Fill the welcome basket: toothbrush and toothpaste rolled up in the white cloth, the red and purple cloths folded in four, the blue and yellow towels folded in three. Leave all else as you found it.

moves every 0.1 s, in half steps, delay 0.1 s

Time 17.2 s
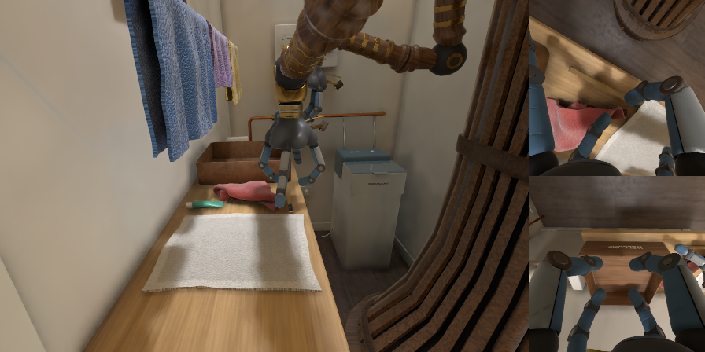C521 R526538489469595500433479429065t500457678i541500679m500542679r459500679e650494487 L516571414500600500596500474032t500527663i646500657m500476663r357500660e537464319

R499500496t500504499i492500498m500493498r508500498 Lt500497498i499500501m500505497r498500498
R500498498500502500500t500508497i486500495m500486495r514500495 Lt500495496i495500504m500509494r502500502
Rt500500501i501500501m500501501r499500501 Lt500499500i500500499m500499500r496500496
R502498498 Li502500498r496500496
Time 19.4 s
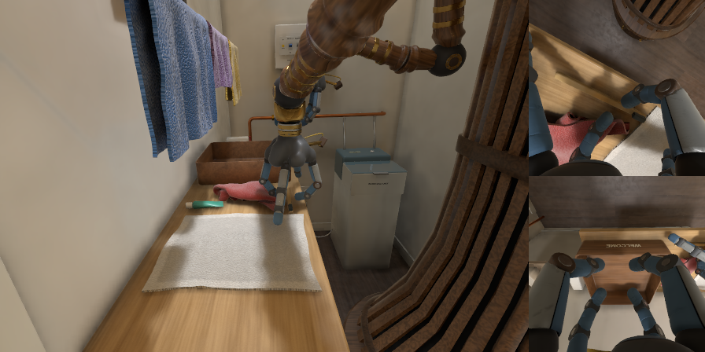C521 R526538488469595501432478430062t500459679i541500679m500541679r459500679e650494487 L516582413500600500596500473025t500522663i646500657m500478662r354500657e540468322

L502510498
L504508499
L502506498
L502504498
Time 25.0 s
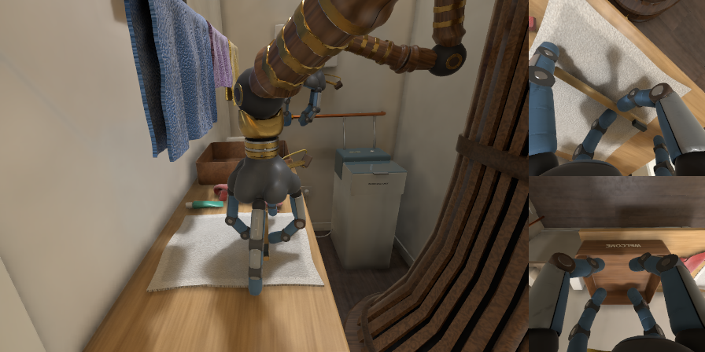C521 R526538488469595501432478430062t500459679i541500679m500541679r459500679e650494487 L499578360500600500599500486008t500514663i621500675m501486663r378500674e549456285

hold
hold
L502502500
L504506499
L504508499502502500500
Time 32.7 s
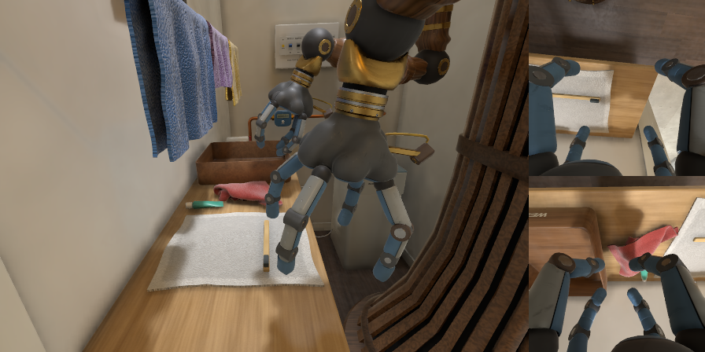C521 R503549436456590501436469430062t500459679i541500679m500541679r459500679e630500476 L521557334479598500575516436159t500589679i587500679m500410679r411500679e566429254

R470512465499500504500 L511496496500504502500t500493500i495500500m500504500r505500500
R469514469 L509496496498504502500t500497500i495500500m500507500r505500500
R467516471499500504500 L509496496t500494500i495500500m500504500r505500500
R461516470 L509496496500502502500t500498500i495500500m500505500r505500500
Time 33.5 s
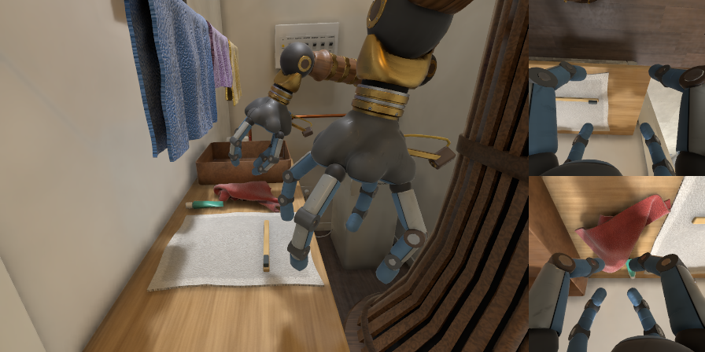C521 R485557422452588500437466430062t500459679i541500679m500541679r459500679e613501465 L524556331476597500571517432138t500579679i575500679m500421679r423500679e570427251

R458518475 L509496496t500492500i496500500m500505500r505500500
R456518477500500502500 L507496497500502502500t500495500i495500500m500505500r505500500
R458516477 L507498497498502502500t500496500i495500500m500505500r505500500
R461516480 L507498497498502502500t500496500i495500500m500505500r505500500
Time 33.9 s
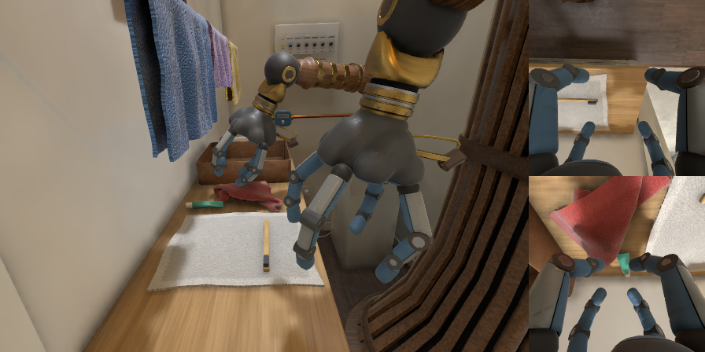C521 R474562416451587501437466430062t500459679i541500679m500541679r459500679e604500459 L525556329475597500569518430126t500573679i570500679m500427679r429500679e571427250

R462516484500500502500 L507498497500502502500t500495500i496500500m500505500r505500500
R466514485499500504500 L507498497500502502500t500495500i495500500m500505500r505500500
R470510488 L507496497t500495500i495500500m500505500r505500500
R473510491 L506496499500502500500t500495500i495500500m500505500r505500500
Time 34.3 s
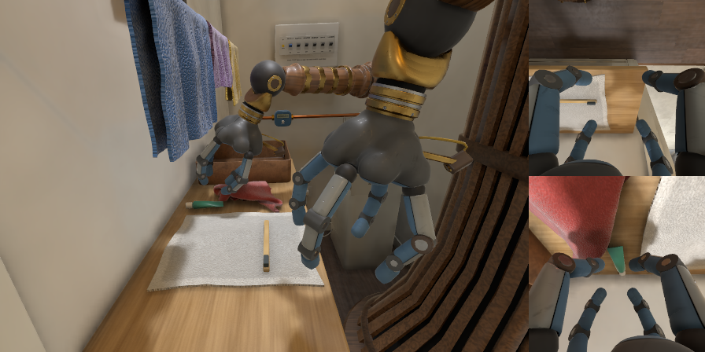C521 R466565412450587501438465430062t500459679i541500679m500541679r459500679e597498454 L526555328474597500568518429114t500566679i564500679m500433679r435500679e572426249

R479508494 L504498499t500495500i495500500m500505500r505500500
R485506495 Lt500495500m500505500r504500500
Lt500498500i497500500
R502498502 L504498503500500502500t500494499i492500499m500508499r508500499
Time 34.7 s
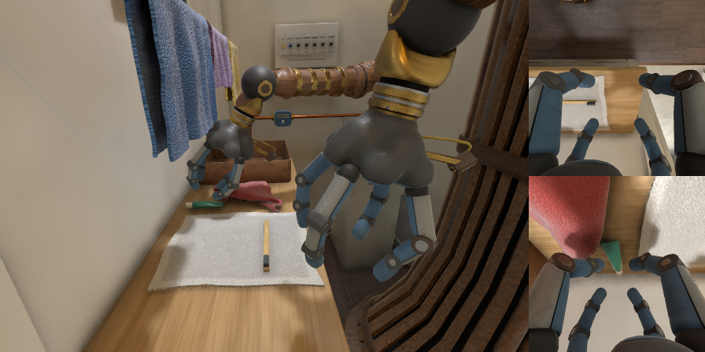C521 R462567410450587501438465430062t500459679i541500679m500541679r459500679e593497452 L526555328474597500568518429103t500561679i560500679m500439679r439500679e573426249

Lt500499500i500501500m500502500r501500500
Li502500500
Lt500502500
hold
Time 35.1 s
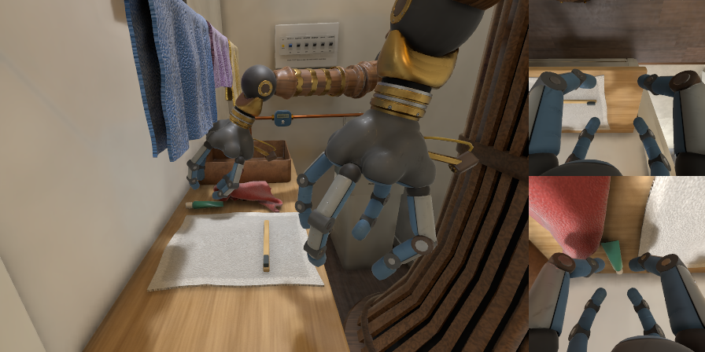C521 R462567411450587500438465430062t500459679i541500679m500541679r459500679e593497452 L527555328474596500568519429099t500560679i559500679m500441679r441500679e573426249

R499500504
hold
hold
hold
R497502504500496500500t500501500
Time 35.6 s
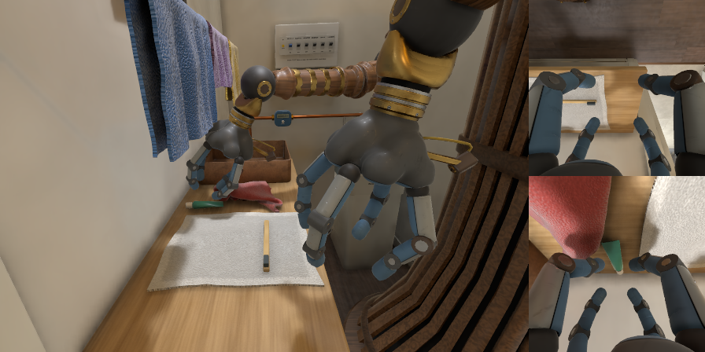C521 R462567411450587500438465430062t500459679i541500679m500541679r459500679e593497452 L527555328474596500568519429099t500560679i560500679m500441679r441500679e573426249

R489508502500492500500i499500500m500499500r501500500
R483510503500488500500
R479512502500486502500t500501500i498500500r502500500
R481514502498488502500i499500500m500499500r501500500
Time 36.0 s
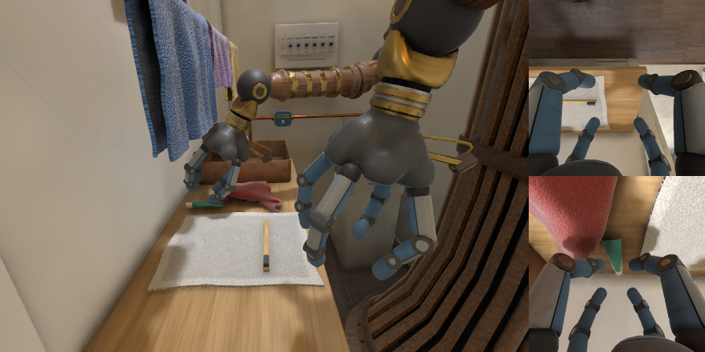C521 R458570411450586496444465425060t500460679i540500679m500540679r460500679e590497452 L527555328474596500568519429099t500560679i560500679m500441679r441500679e573426249

R483514503500488500500t500501500i498500500r502500500
R485512503500490500500i499500500m500499500r501500500
R487512502500494500500
R492512500
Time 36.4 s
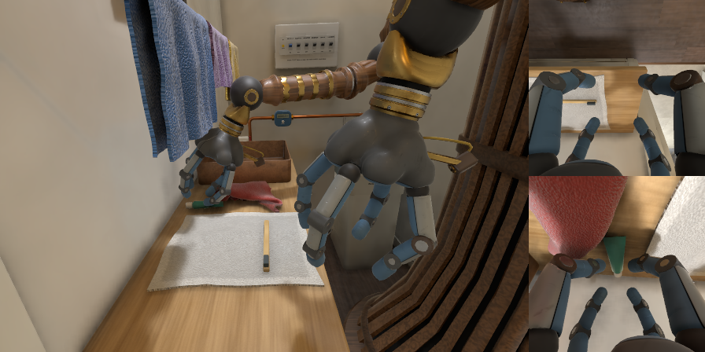C521 R454573411451587493450465421058t500461679i538500679m500539679r462500679e586495451 L527555328474596500568519429099t500560679i560500679m500441679r441500679e573426249

R496510501
R498510502
R498510502
R498508502
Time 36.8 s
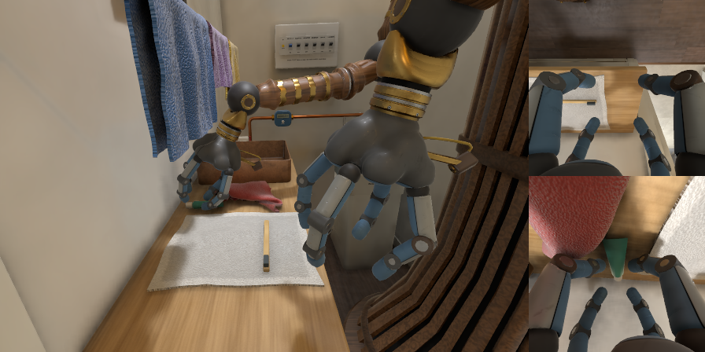C521 R453576411451587493450465421058t500461679i538500679m500539679r462500679e585495450 L527555328474596500568519429099t500560679i560500679m500441679r441500679e573426249

R498506502m500499500
R500506500
R502504500
hold
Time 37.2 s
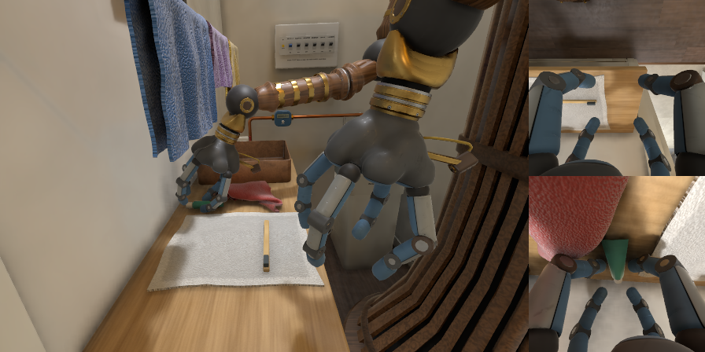C521 R452577411450587493450465421056t500462679i538500679m500538679r462500679e584494450 L527555328474596500568519429099t500560679i560500679m500441679r441500679e573426249

hold
Rt500505500i494500500m500495500r506500500
Rt500511500i488500500m500489500r512500500
Rt500502499i496500498m500496498r504500498
Rt500505498i491500496m500491497r509500496
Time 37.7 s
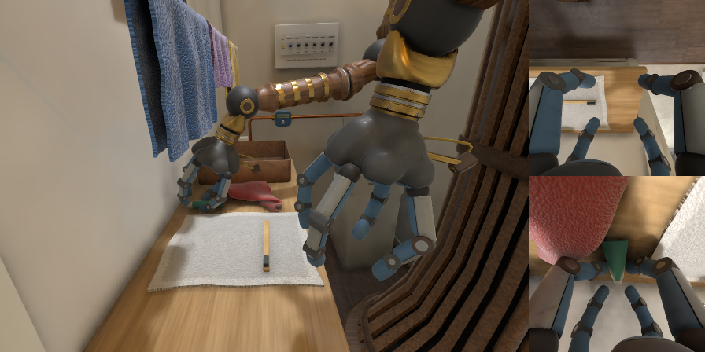C521 R452578411451587493450465421043t500468678i531500678m500531678r470500678e584494450 L526555328474596500568519429099t500560679i560500679m500441679r441500679e573426249

Rt500505498i491500497m500492497r508500497
Rt500506499
R502498502
hold
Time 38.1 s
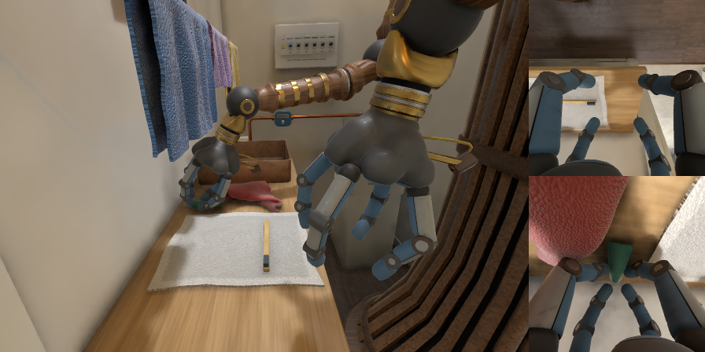C521 R452578411451587493450465421032t500471678i526503678m500523676r477500676e584495450 L527555328474596500568519429099t500560679i560500679m500441679r441500679e573426249

Rt500504499i496497498r501500500
Rm500499500
Ri496497498r501500500
R504496503
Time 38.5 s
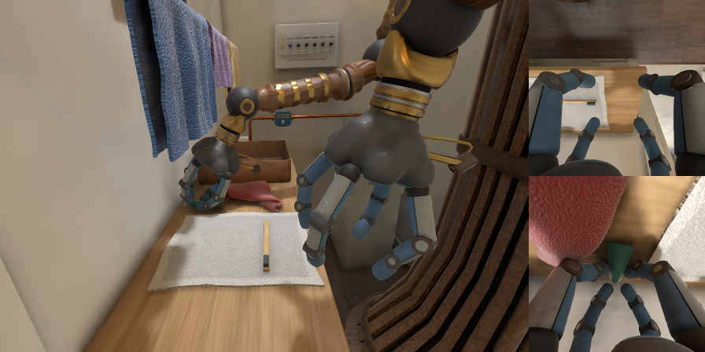C521 R452578411451587493450465421031t500472678i526503677m500522676r478500676e584494450 L527555328474596500568519429099t500560679i560500679m500441679r441500679e573426249

R504492501
R506488501500498500500
R508484502500496500500
R510482502
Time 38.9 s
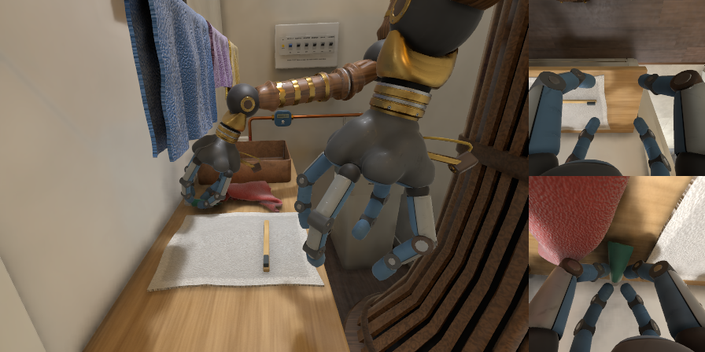C521 R453575411451587492451465420031t500472678i526503677m500522675r478500676e585495451 L527555328474596500568519429099t500560679i560500679m500441679r441500679e573426249

R512482500498496500500
R512482500498494502500
R512484500500494500500
R515486499500494500500
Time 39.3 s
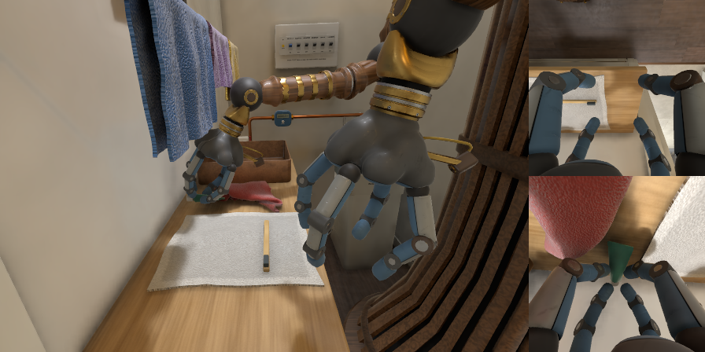C521 R456572410451587490454464419031t500472678i526503677m500522675r478500676e588496452 L527555328474596500568519429099t500560679i560500679m500441679r441500679e573426249

R517486497500492500500
R522488494500488500500
R525488487500484500500
R528488483498480498500
